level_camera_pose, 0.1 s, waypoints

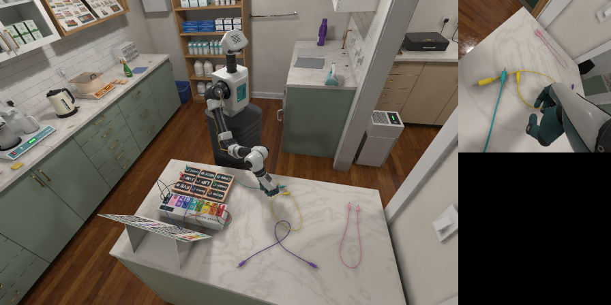R 118 967 704, -15 99 -8, 87 9 -49, 6, tips 18 32 106, 18 62 108, 6 44 74, -10 40 66, -22 39 60. Base. Camera 1898, -6 68 73, 100 9 0
R529742426485599492587509451006t500500500i500500500m500500500r500500500l500500500 B500500500

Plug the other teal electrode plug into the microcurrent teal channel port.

R535742429487599498572508431006t500499500m500500499r500500499l501500500 B500500501
